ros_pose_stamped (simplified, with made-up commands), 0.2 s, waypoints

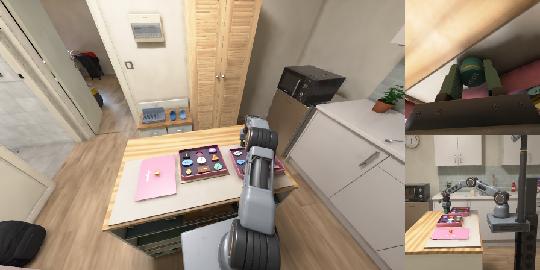R 582 -293 927, -1 0 -100, -46 -89 1, 37. Base. Camera 22 146 1581, 73 -18 -66, -24 -97 0
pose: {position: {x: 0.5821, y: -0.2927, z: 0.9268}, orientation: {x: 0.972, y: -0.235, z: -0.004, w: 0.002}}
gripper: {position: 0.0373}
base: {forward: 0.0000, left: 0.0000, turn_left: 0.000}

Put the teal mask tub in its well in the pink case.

pose: {position: {x: 0.5823, y: -0.2918, z: 0.9397}, orientation: {x: 0.972, y: -0.235, z: -0.004, w: 0.002}}
gripper: {position: 0.0277}
